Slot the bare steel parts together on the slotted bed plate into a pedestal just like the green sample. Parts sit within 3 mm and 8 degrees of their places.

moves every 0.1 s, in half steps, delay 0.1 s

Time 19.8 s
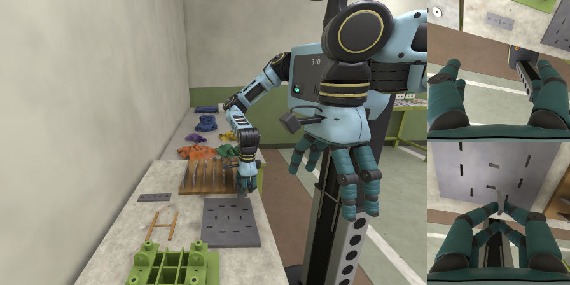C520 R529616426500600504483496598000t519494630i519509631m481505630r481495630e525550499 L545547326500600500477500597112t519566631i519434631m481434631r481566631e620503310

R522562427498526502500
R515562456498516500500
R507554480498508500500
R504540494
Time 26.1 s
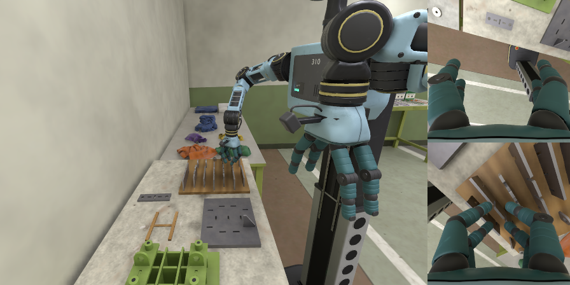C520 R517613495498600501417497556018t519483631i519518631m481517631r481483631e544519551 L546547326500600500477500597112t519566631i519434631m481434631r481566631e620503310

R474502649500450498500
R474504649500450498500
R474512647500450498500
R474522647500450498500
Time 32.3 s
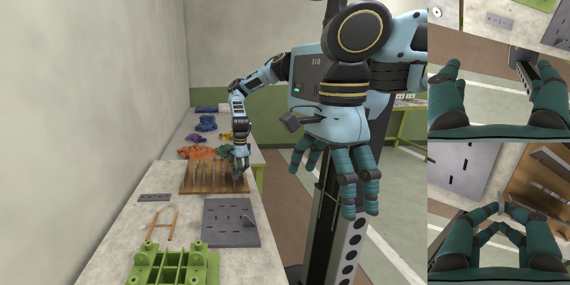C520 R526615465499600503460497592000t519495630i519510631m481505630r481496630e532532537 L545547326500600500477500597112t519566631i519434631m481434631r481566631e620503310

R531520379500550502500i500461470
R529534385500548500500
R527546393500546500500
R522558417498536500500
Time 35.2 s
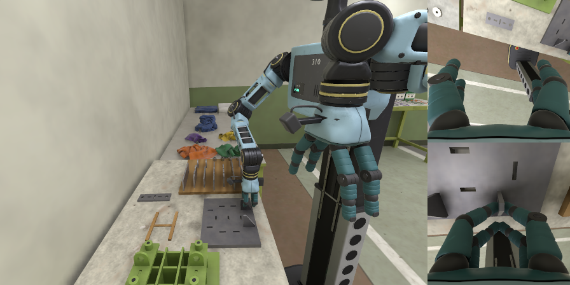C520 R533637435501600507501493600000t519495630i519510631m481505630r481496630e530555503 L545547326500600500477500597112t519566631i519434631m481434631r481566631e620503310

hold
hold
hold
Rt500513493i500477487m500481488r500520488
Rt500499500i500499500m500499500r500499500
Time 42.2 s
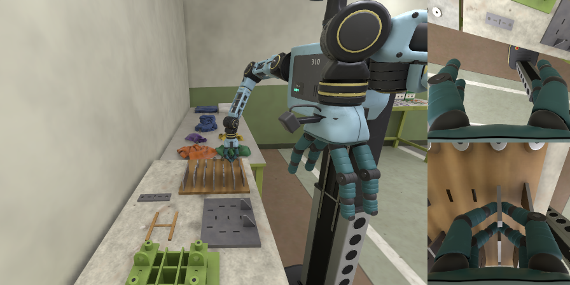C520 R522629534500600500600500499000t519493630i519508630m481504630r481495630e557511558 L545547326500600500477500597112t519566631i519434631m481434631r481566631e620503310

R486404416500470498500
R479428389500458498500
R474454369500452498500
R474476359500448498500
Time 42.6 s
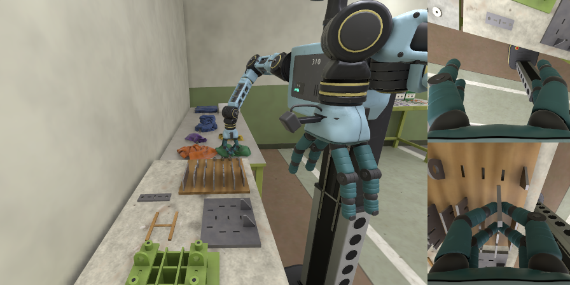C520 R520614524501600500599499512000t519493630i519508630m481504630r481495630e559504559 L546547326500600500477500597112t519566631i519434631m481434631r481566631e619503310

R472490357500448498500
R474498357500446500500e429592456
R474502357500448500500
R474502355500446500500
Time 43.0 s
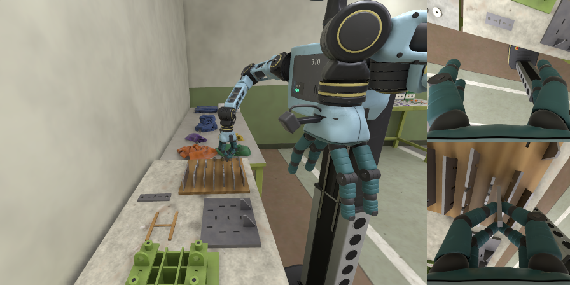C520 R515611502502600501592498539000t519493630i519508630m481504630r481495630e551516555 L545547326500600500477500597112t519566631i519434631m481434631r481566631e619503310

R474504355500448500500
R474504355500448500500
R474504355500448500500
R476504355500446500500
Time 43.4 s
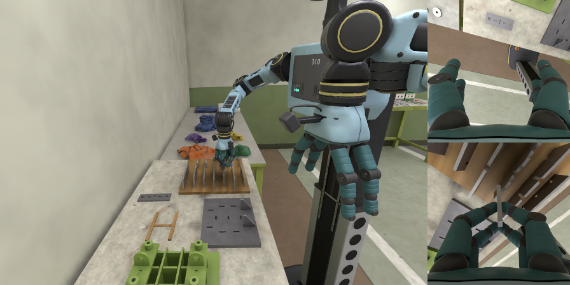C520 R510612479502600502577497564000t519493630i519508630m481504630r481495630e538530543 L545547326500600500477500597112t519566631i519434631m481434631r481566631e620503310

R476502355500446502500
R476502355500448502500
R476504357500448502500e442528368
R474504357500448500500
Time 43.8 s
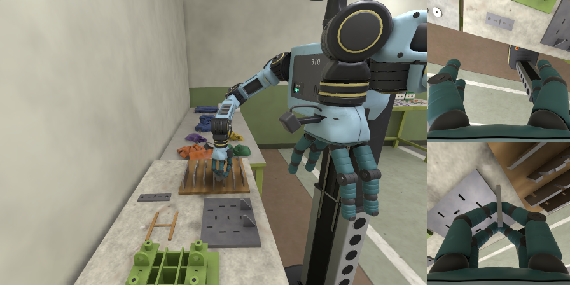C520 R506613456502600503555496584000t519493630i519508630m481504630r481495630e528540525 L545547326500600500477500597112t519566631i519434631m481434631r481566631e620503310

R474508357500448500500
R474514357498448500500
R476526363498448502500
R479542373498452502500
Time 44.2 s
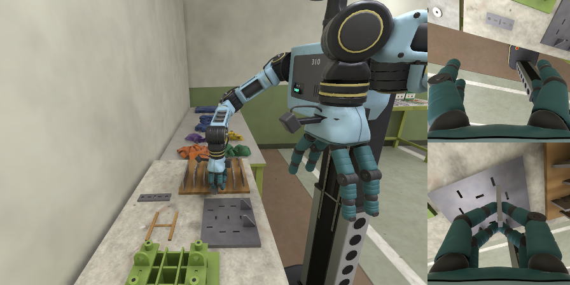C520 R501615433502600504529495596000t519493630i519508630m481504630r481495630e520543502 L545547326500600500477500597112t519566631i519434631m481434631r481566631e620503310

R483556394498460502500
R486564422498470502500 L502498504
R491562452498482504500
R495554478498490504500
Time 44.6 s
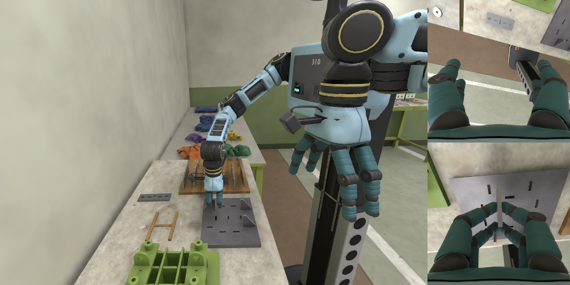C520 R498623414502600505506495600000t519493630i519508630m481504630r481495630e521544480 L545547326500600500477500597112t519566631i519434631m481434631r481566631e620503310

R498540494
R500524502
hold
hold
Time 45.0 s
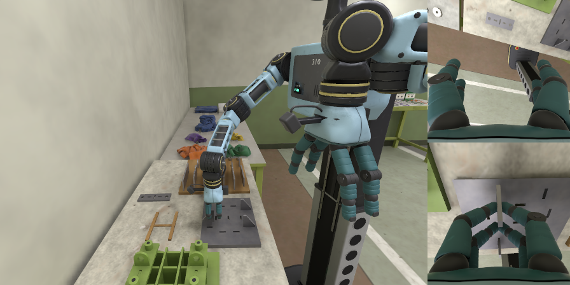C520 R497630411500600505501495600000t519493630i519508631m481504630r481495630e524546474 L545547326500600500477500597112t519566631i519434631m481434631r481566631e620503310

hold
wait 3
Rt500523486i500463471
R502500506
hold
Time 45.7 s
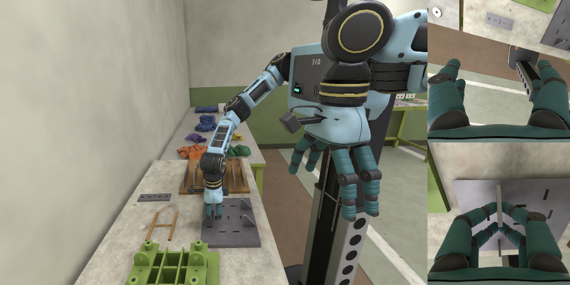C520 R497631411500600504501496600000t519493630i519508630m481504630r481495630e524546474 L545547326500600500477500597112t519566631i519434631m481434631r481566631e620503310

hold
hold
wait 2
R504500502502500498500
R504502502
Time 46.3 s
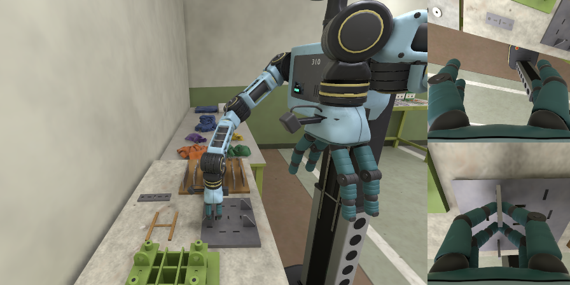C520 R497631411500600504501496600000t519493630i519508630m481504630r481495630e524546474 L545547326500600500477500597112t519566631i519434631m481434631r481566631e620503310

R504506502
R502510502
R502512502
R502514502
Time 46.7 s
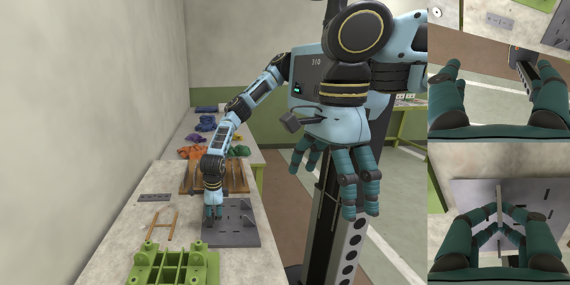C520 R497632411501600505501495600000t519493630i519508630m481504630r481495630e525546473 L545547326500600500477500597112t519566631i519434631m481434631r481566631e620503310

R502512502
R502512502
R502512502
R502512504
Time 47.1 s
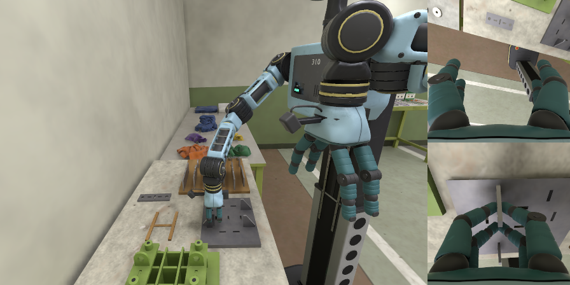C520 R497635411501600505501495600000t519493630i519508630m481504630r481495630e526547471 L545547326500600500477500597112t519566631i519434631m481434631r481566631e620503310

R502512504
R502510504
R502506502
hold
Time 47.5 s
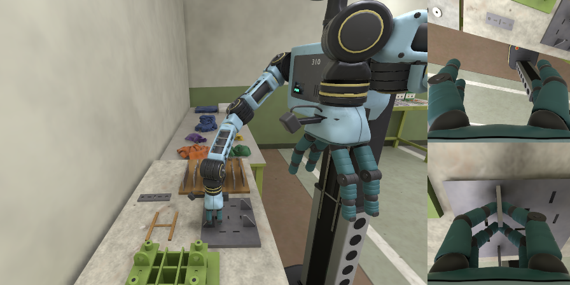C520 R497637411501600505501495600000t519493630i519508630m481504630r481495630e527547470 L545547326500600500477500597112t519566631i519434631m481434631r481566631e620503310

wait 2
Rt500518490i500470479m500473481r500527481
Rt500506497i500489495m500490495r500510495
Rt500499500i500501500m500501500r500499500
Rt500497500i500503500m500503500r500497500
Rt500495500i500505500m500505500r500495500
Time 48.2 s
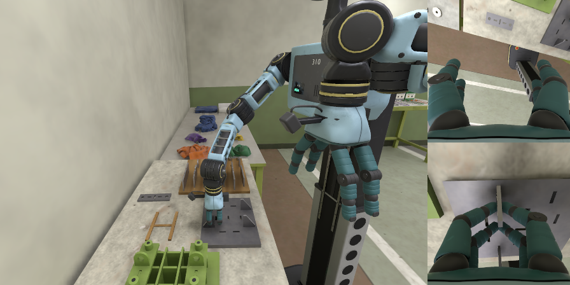C520 R497637411501600505501495600002t519492630i519510631m481506630r481493630e527547470 L546547326500600500477500597112t519566631i519434631m481434631r481566631e620503310

Rt500491500i500507499m500509500r500492500
Rt500492501i500507500m500509501r500492501
Rt500495501i500504500
R502494504t500499501r500496501
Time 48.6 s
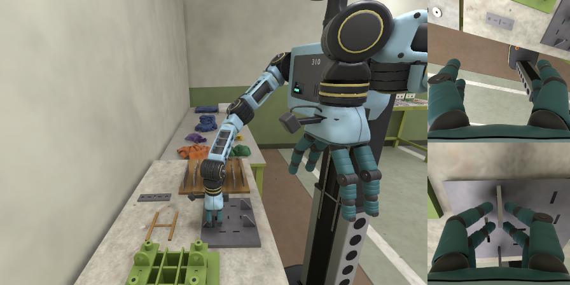C520 R497637411501600505501495600017t519483630i519517630m481514631r481486630e527547470 L545547326500600500477500597112t519566631i519434631m481434631r481566631e620503310

R502478504m500502500
R500458504
R502430506m500501500
R504410514500504500500
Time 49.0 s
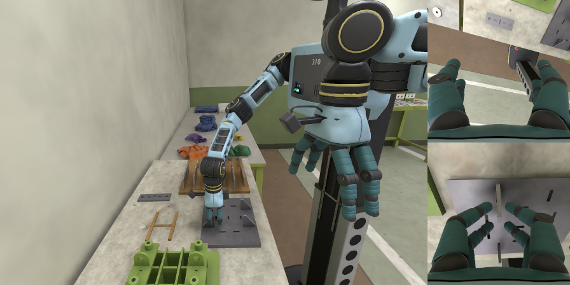C520 R497633411500600505501495600018t519483631i519518631m481517631r481483631e526547472 L545547326500600500477500597112t519566631i519434631m481434631r481566631e620503310

R513400540500512500500
R520400569500524500500
R531420601500536498500
R535440623498544498500
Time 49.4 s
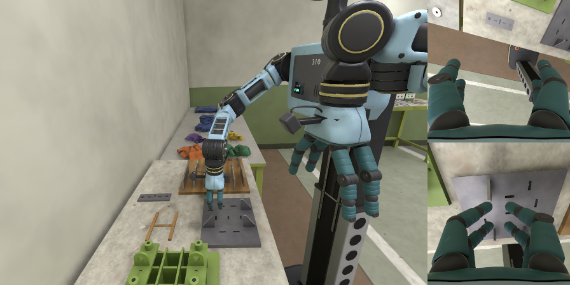C520 R499618417500600504509496600018t519483631i519518631m481517631r481483631e520543484 L545547326500600500477500597112t519566631i519434631m481434631r481566631e620503310

R542464637500548498500e514498644
R542480643500550498500
R544490643500552498500
R544496643500552498500
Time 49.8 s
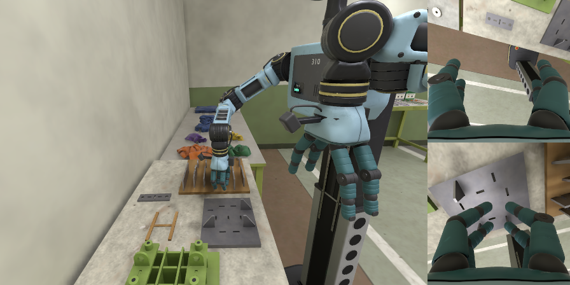C520 R505612438501600503534497594018t519483631i519518631m481517631r481483631e521542507 L545547326500600500477500597112t519566631i519434631m481434631r481566631e620503310

R544500643500552498500
R544500645500552498500
R544500645500552500500
R544500645500552500500
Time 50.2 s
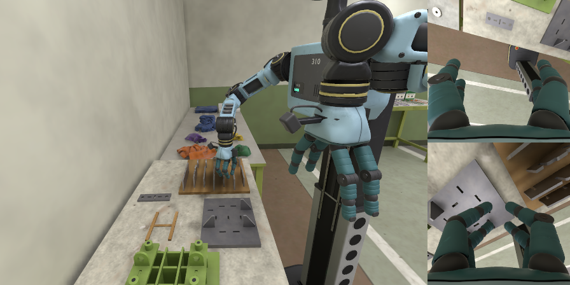C520 R512612460502600501559498581018t519483631i519518631m481517631r481483631e529539528 L545547326500600500477500597112t519566631i519434631m481434631r481566631e620502310

R544502645502552500500
R544500643500552500500
R544500643500550500500
R544500641500550500500
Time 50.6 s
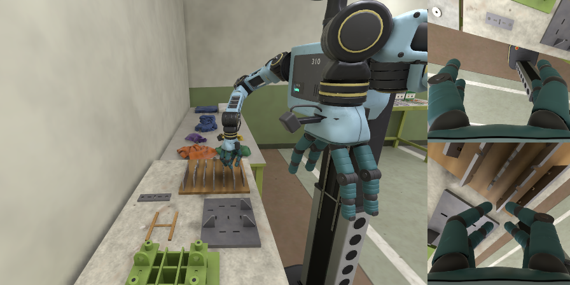C520 R518612482501600500579499561018t519483631i519518631m481517631r481483631e541529546 L545547326500600500477500597112t519566631i519434631m481434631r481566631e620502310

R544500641500550500500
R542500641500552500500
R542504641500552500500
R542508639500552500500
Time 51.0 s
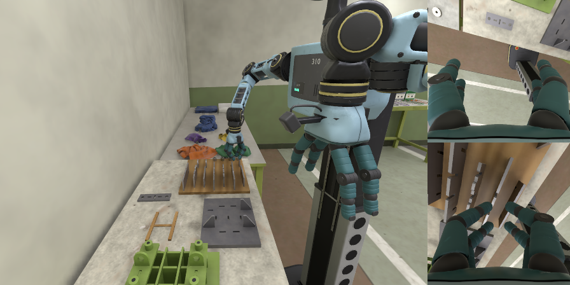C520 R525612504501600500593499536018t519483631i519518631m481517631r481483631e554513556 L545547326500600500477500597112t519566631i519434631m481434631r481566631e620502310

R542522637502550500500
R542538633502546500500
R535564611500540502500
R526586585500530502500
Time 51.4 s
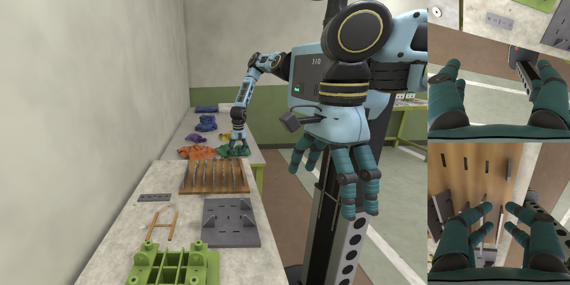C520 R531617526501600500599499510018t519483631i519518631m481517631r481483631e562501559 L545547326500600500477500597112t519566631i519434631m481434631r481566631e619502310

R517596554
R511592528502510500500
R506574510502504500500
R502554502
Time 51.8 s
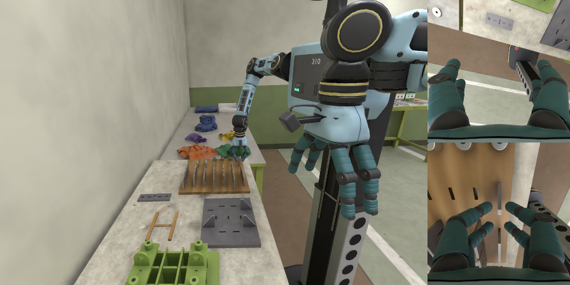C520 R534631534500600499600500499018t519483631i519518631m481517631r481483631e560507559 L545547326500600500477500597112t519566631i519434631m481434631r481566631e619502310

R502532500
R502516500
hold
hold
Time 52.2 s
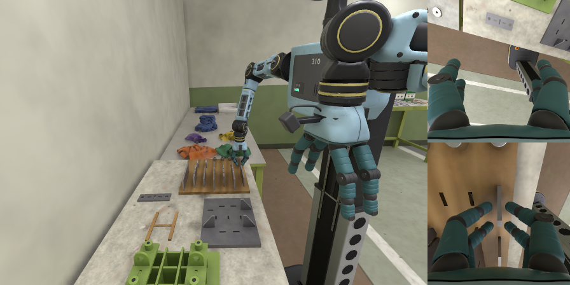C520 R534637534500600500600500499018t519483631i519518631m481517631r481483631e557513558 L545547326500600500477500597112t519566631i519434631m481434631r481566631e619502310

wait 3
R502500498
hold
R502500498
hold
hold
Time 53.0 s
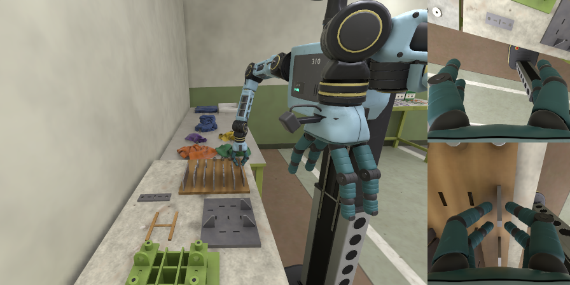C520 R534637534500600500600500499018t519483631i519518631m481517631r481483631e557513557 L545547326500600500477500597112t519566631i519434631m481434631r481566631e619502310

Rt500505500i500496500m500496500r500505500
hold
Rt500505500m500495500r500505500
Rt500505500i500496500m500495500r500505500
Rt500505500i500496500m500496500r500505500
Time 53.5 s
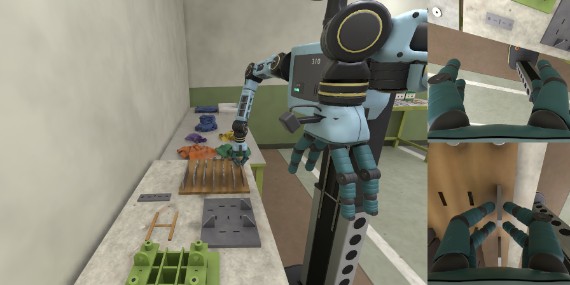C520 R534637534500600500600500499010t519488631i519514631m481514631r481487631e557513557 L545547326500600500477500597112t519566631i519434631m481434631r481566631e619502310

Rt500505500m500495500r500505500
Rt500505500i500496500m500495500r500505500
Rt500500499i500501500r500505500
Rt500502500i500499500m500499500r500501500
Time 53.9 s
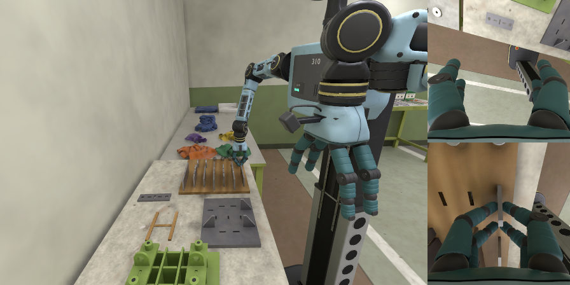C520 R534637534500600500600500499003t519492632i519512631m481508631r481492631e557513557 L545547326500600500477500597112t519566631i519434631m481434631r481566631e619502310

Rt500511494i500484492m500485492r500515491
R502488500t500521488i500469482m500472481r500529480
R502470500t500526482i500461472m500464471r500536470
R502444498t500525484r500535472
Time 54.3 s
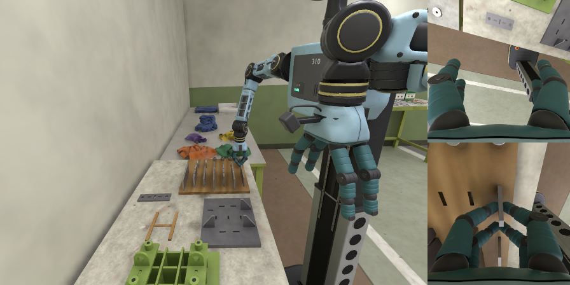C520 R534637534500600500600500499000t519494630i519511631m481506630r481496630e557513558 L545547326500600500477500597112t519566631i519434631m481434631r481566631e619503310

R500418496500498500500m500466473
R493402478500490500500
R485398452500478500500e532444507
R476412425500464500500e518470504
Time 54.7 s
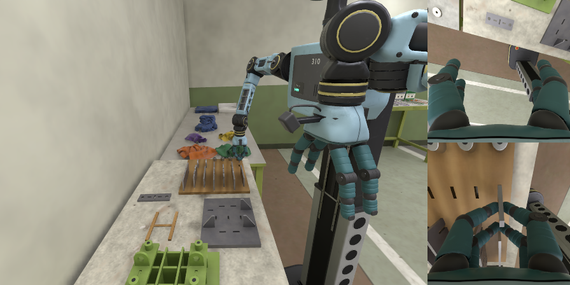C520 R534626533500600500600500500000t519495630i519510630m481505630r481496630e560504559 L545547326500600500477500597112t519566631i519434631m481434631r481566631e619502310

R467434405498456500500
R465456393500450498500
R461474389500450498500
R459484387500448500500
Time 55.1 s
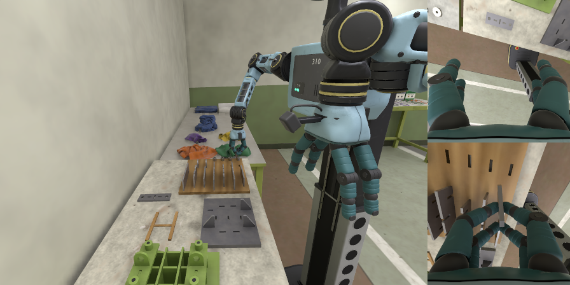C520 R529614520500600500598500521000t519495630i519510630m481505630r481496630e562502559 L546547326500600500477500597112t519566631i519434631m481434631r481566631e619503310

R461492389500448500500
R461496387498448500500
R461496387500450500500
R463498387500450500500
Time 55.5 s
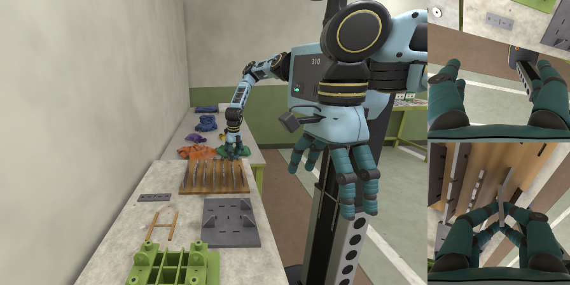C520 R522613503501600501588499548000t519495630i519510630m481505630r481496630e553513556 L545547326500600500477500597112t519566631i519434631m481434631r481566631e619503310

R461498389500450500500
R461498389500448500500
R461498387500448502500
R463498387500448502500
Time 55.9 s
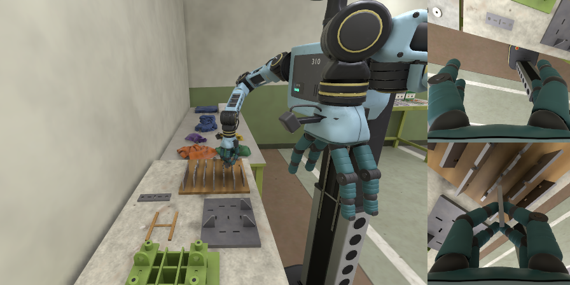C520 R516613485501600501571498570000t519495630i519510630m481505630r481496630e543526548 L545547326500600500477500597112t519566631i519434631m481434631r481566631e620503310

R463498387500450502500
R463498389500450500500t500523485i500462471
R463500389500450500500e437536404
R461506389500448500500
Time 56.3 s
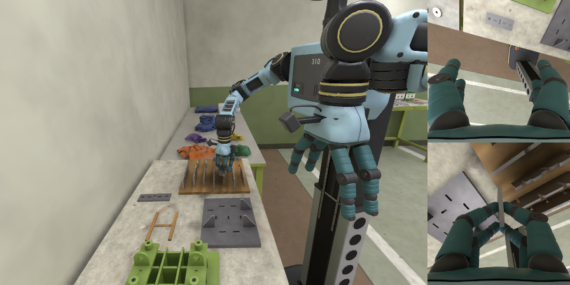C520 R509613467501600502549498587000t519495630i519510630m481505630r481496630e533536535 L545547326500600500477500597112t519566631i519434631m481434631r481566631e620503310

R461512389500448502500
R463524391500450502500
R465540395500452502500
R470556411498458502500
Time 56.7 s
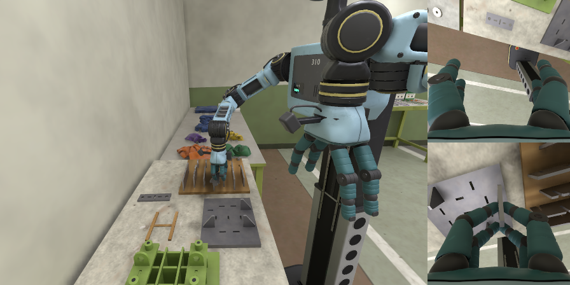C520 R502615449501600503522497597000t519495630i519510630m481505630r481496630e524541519 L545547326500600500477500597112t519566631i519434631m481434631r481566631e620503310

R478568435498468502500
R487568460498480502500
R496562482
R500546496
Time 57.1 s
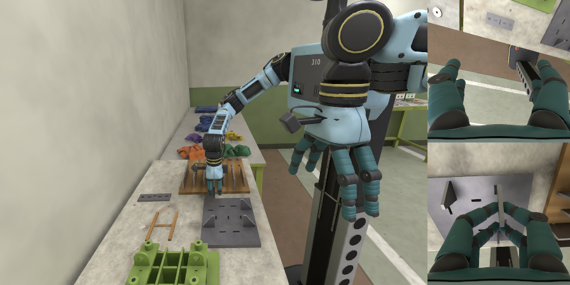C520 R498624437501600503503497600000t519495630i519510630m481505630r481496630e522545504 L545547326500600500477500597112t519566631i519434631m481434631r481566631e620503310

R502528502
hold
hold
hold
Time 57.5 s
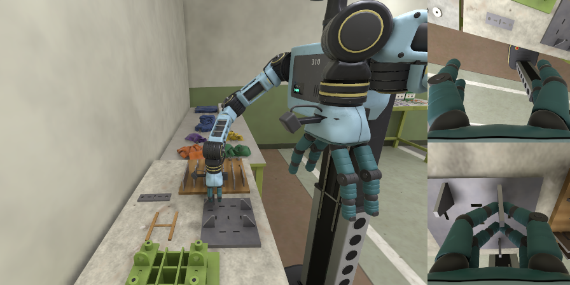C520 R498630436500600503501497600000t519495630i519510630m481505630r481496630e523547501 L545547326500600500477500597112t519566631i519434631m481434631r481566631e620503310

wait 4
R502498504
hold
hold
R502500504
R502502502504500500500t500523486i500462470
R502504502508500500500
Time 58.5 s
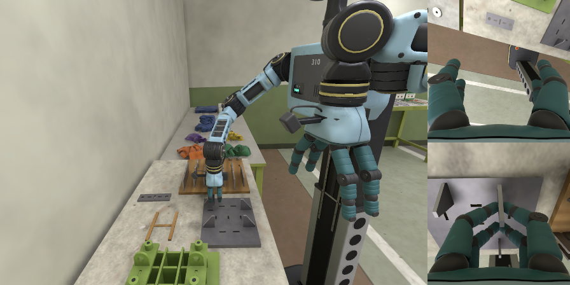C520 R498630436500600503501497600000t519495630i519510630m481505630r481496630e523547501 L545547326500600500477500597112t519566631i519434631m481434631r481566631e620503310

R502506500
R502510500
R500512502
R500514502
